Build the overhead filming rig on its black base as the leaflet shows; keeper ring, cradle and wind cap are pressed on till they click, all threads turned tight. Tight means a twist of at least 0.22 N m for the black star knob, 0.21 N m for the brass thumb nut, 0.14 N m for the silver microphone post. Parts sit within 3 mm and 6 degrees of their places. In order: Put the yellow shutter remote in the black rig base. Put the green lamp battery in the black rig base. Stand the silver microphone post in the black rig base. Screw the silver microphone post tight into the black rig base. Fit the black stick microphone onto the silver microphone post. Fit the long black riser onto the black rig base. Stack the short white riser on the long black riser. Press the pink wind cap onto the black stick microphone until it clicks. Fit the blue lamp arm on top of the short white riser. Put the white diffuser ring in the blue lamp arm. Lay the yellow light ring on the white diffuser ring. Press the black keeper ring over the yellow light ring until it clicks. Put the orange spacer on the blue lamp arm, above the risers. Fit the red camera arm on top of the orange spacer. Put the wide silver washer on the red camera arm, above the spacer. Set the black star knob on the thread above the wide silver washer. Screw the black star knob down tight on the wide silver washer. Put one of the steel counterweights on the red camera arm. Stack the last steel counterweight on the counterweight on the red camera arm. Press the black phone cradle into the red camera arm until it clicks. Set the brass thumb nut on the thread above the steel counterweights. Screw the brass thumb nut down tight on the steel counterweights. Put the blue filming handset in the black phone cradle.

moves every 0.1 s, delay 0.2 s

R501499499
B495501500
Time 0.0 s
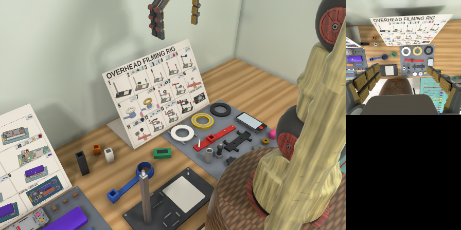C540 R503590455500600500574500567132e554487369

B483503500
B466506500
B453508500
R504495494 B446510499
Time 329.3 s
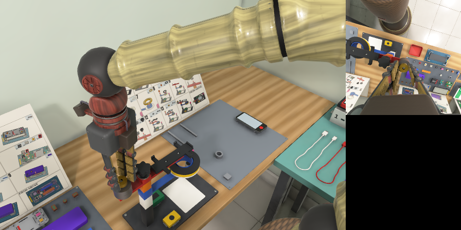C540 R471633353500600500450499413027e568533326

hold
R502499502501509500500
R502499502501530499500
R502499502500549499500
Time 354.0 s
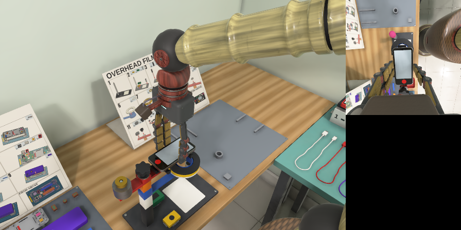C540 R500636379500600500568500426059e582533322

hold
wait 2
R502498501
R503498501
hold
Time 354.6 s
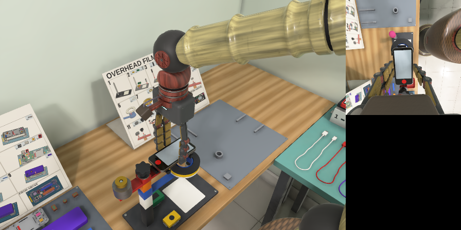C540 R500636379500600500568501426059e583533322

hold
hold
hold
hold
hold
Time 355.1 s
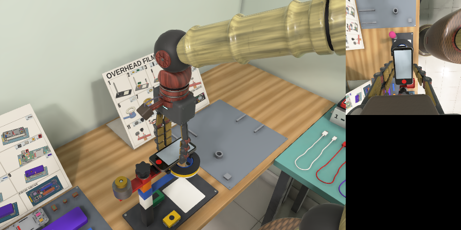C540 R501636379500600500568501426059e583533322

R500502501
R499505502
R500507502
R501506501
R502504500
hold
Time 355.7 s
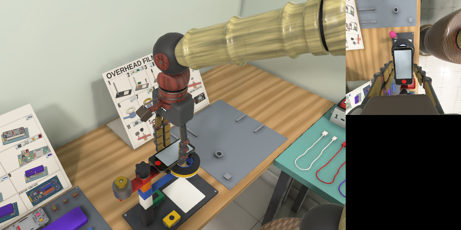C540 R500638380500600500568500426059e581533323

hold
R501498500
hold
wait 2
R502499500500500500512
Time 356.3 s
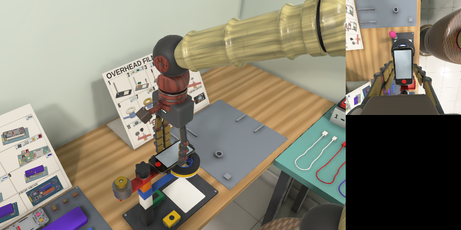C540 R500639380500600500568500426059e581533323

hold
hold
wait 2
R501498500
hold
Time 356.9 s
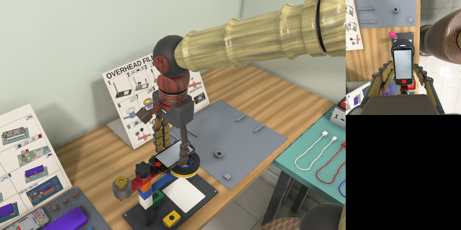C540 R500640380500600500567500426067e581533323

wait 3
R502490499
R504481499
R510469498
R518463497
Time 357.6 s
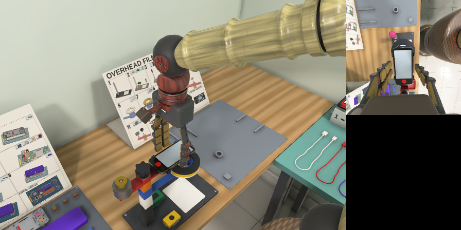C540 R500639380500600500567500426071e581533323

R524458495
R527459495
R523468496
R516479498
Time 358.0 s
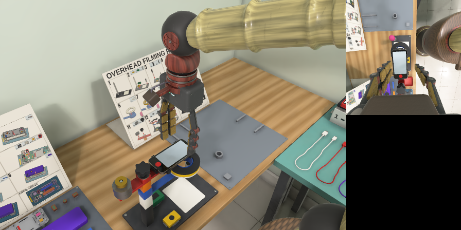C540 R506625379499600500567501426071e589532318

R508491499
hold
R502499500
hold
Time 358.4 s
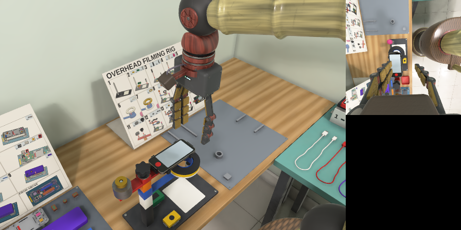C540 R512616377499600500567501426071e594533313

hold
hold
hold
hold
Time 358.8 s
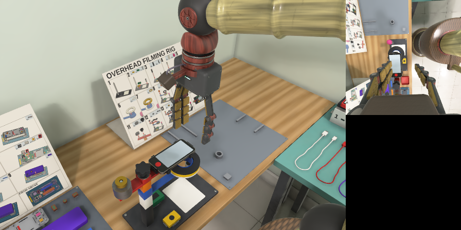C540 R512616377500600500567500426071e594533313

hold
hold
hold
hold
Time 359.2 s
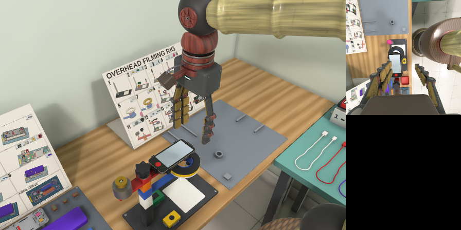C540 R512616377500600500567500426071e594532313

hold
hold
hold
hold
